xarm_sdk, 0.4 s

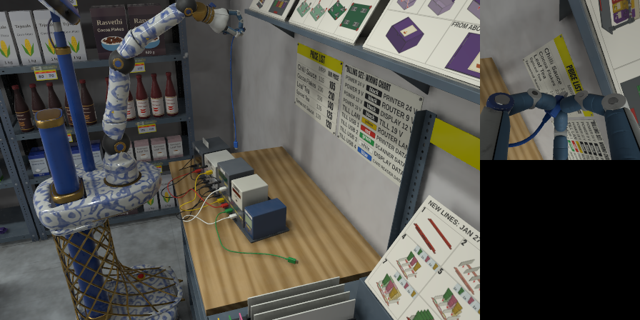R 598 -102 1549, 91 8 -41, 28 -84 46, 8, tips 0 -14 133, 8 4 131, -11 7 133. Base. Camera -93 -1525 1790, 38 80 -46, 90 -44 -2
arm.set_servo_cartesian([598.4, -102.4, 1548.8, 131.4, -52.0, 60.4])
arm.set_gripper_position(51)
arm.move_thumb(0.0, -14.4, 132.7)
arm.move_index(8.1, 4.5, 130.5)
arm.move_middle(-10.8, 7.3, 133.2)
base.move(0.0, 0.0, 0.0)

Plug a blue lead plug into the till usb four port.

arm.set_servo_cartesian([598.1, -102.9, 1549.4, 131.4, -52.0, 60.5])
arm.set_gripper_position(0)
arm.move_thumb(0.0, -11.0, 130.9)
arm.move_index(7.7, 4.1, 130.8)
arm.move_middle(-8.6, 2.6, 130.8)
